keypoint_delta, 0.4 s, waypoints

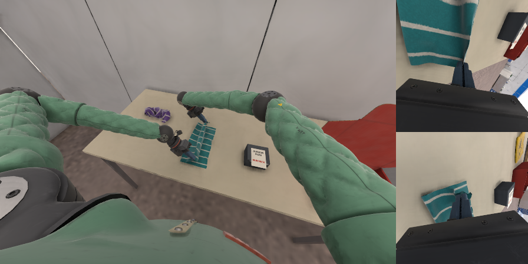R 47 646 662, 65 74 -20, 70 -68 -22, 1. L -27 648 373, 65 74 -19, 71 -67 -22, 2. Base. Head 17 49. Camera 717, 0 76 65, 100 0 0

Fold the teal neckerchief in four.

R499499501497503500503496498 L498499501504496497498502499 B500500500 E499500
